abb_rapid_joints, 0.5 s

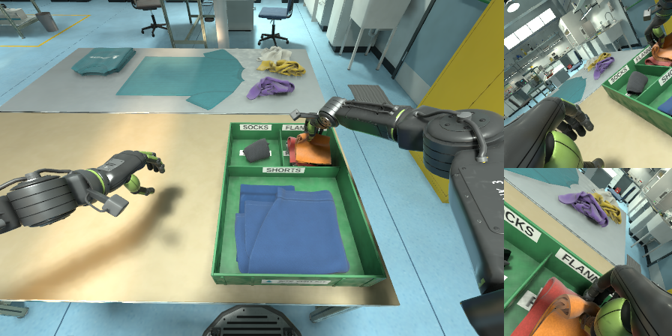R joints 87 23 -118 52 76 -34 49, 702 -212 900, 3 0 -100, 100 -2 3, 6, tips 13 39 123, 21 60 126, 4 61 126, -13 54 122, -28 56 109. L joints 64 86 -82 137 27 -38 67, 421 248 1010, 30 -17 -94, -91 24 -34, 40, tips 15 -19 124, 21 -74 125, 4 -75 125, -13 -75 122, -28 -77 109. Torso joints 474. Base. Head 0 50. Camera 101 1 1438, 64 0 -77, 0 -100 0
T_ROB_R: MoveAbsJ [87.4,23.0,-118.2,52.3,75.7,-34.0,48.8], vmax, fine, tool0;
T_ROB_R: g_MoveTo 5.6;
T_ROB_R: Set_thumb [12.9,39.5,122.6];
T_ROB_R: Set_index [20.9,59.6,125.6];
T_ROB_R: Set_middle [3.6,60.6,125.7];
T_ROB_R: Set_ring [-12.9,54.2,121.9];
T_ROB_R: Set_little [-27.9,55.7,108.9];
T_ROB_L: MoveAbsJ [64.3,86.2,-82.0,137.5,27.1,-37.9,66.8], vmax, fine, tool0;
T_ROB_L: g_MoveTo 40.1;
T_ROB_L: Set_thumb [15.2,-19.4,124.3];
T_ROB_L: Set_index [21.2,-74.5,125.3];
T_ROB_L: Set_middle [4.0,-74.6,125.3];
T_ROB_L: Set_ring [-12.6,-75.0,121.7];
T_ROB_L: Set_little [-27.8,-76.6,109.3];
Set_torso [473.8];
Set_base [0.0,0.0,0.0];
Set_head [0.1,50.0];

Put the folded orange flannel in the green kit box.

T_ROB_R: MoveAbsJ [83.9,19.0,-115.0,42.3,82.1,-34.5,38.8], vmax, fine, tool0;
T_ROB_R: g_MoveTo 0.0;
T_ROB_R: Set_thumb [17.0,55.4,116.5];
T_ROB_R: Set_index [19.8,47.4,121.1];
T_ROB_R: Set_middle [4.3,52.9,122.5];
T_ROB_R: Set_ring [-12.8,53.4,121.5];
T_ROB_R: Set_little [-27.8,55.6,108.9];
T_ROB_L: g_MoveTo 40.3;
T_ROB_L: Set_thumb [15.5,-20.1,124.3];
T_ROB_L: Set_middle [4.0,-74.7,125.3];
T_ROB_L: Set_ring [-12.6,-75.1,121.7];
T_ROB_L: Set_little [-27.8,-76.7,109.3];
Set_base [0.1,0.0,0.0];
